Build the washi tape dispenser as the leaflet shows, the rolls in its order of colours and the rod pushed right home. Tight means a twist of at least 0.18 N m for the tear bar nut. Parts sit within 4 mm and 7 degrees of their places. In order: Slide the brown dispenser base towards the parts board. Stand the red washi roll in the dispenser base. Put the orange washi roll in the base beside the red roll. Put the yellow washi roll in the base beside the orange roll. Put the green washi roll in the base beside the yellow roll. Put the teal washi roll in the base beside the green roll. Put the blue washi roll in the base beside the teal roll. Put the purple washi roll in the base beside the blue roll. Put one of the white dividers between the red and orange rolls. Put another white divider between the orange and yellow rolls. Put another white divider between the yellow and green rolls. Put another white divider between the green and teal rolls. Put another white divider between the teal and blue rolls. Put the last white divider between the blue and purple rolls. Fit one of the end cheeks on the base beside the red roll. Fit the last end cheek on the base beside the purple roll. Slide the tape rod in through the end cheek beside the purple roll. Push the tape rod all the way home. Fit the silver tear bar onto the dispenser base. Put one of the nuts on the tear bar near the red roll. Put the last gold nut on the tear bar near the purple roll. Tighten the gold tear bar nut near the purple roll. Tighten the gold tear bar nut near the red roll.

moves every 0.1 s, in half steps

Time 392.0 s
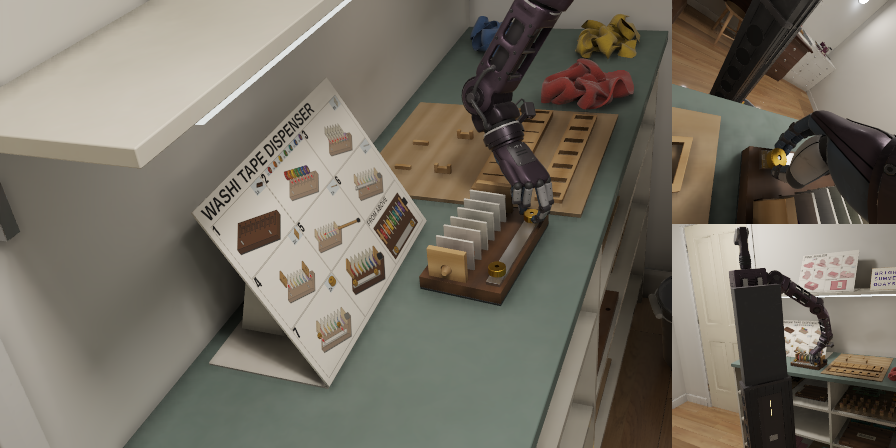C532 R557684533497600495543497410017t508525604i520554605m507555605r492536547l482535543e575584539

R502496500500526500500
R500498498500518500500
R500498498500514500500t512531486m498484492
R500498498500512502500
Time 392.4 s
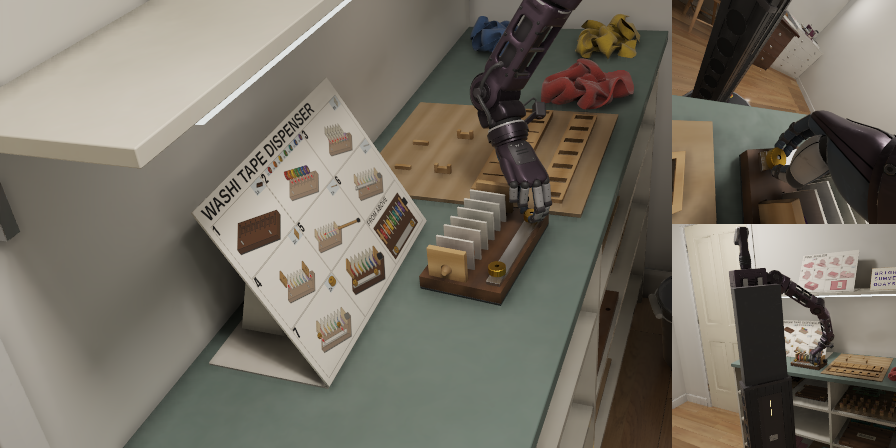C532 R557684533496600495530496405016t508525604i520554605m504553605r492536547l482535543e579585540

R502498499500512500500
R502496499500514500500t513531485i497483493
R502496499500522500500
R502498499500530500500m501488494
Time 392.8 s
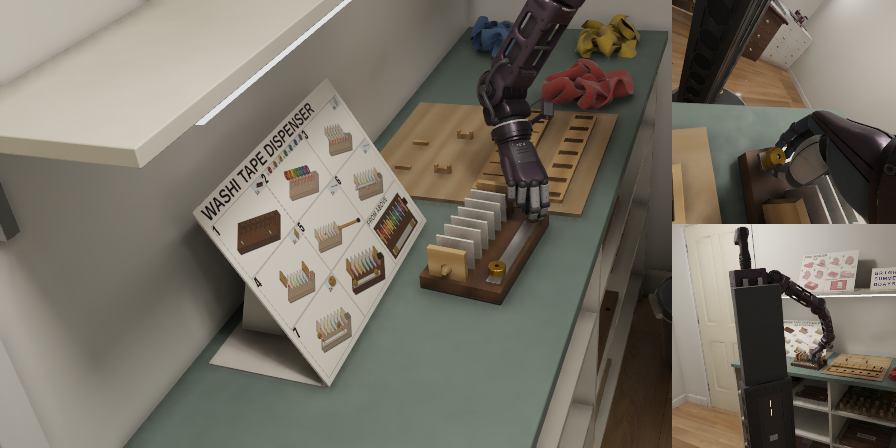C532 R556684533495600495517496402016t510525604i519555605m503552604r492536547l482535543e581584541

R503498497500526500500
R505498497500518500500
R504498499500514500500
R502498499502514500500
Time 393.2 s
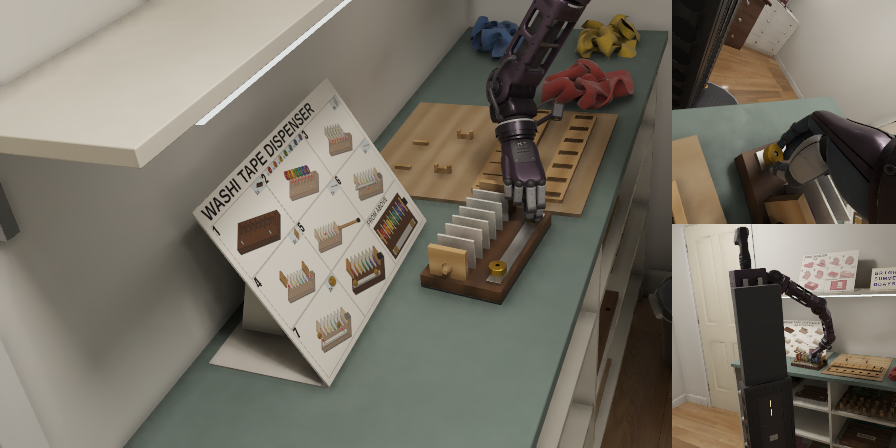C532 R556684533495600496504496400012t513527604i518557605m504546602r492536547l482535543e583584542

R507498498500512500500t509529486i499480492m500494497
R507498496500514500500t507528486i499478491m500501501
R505498495500522500500t506527487i499476491m501506504
R503498495500532500500
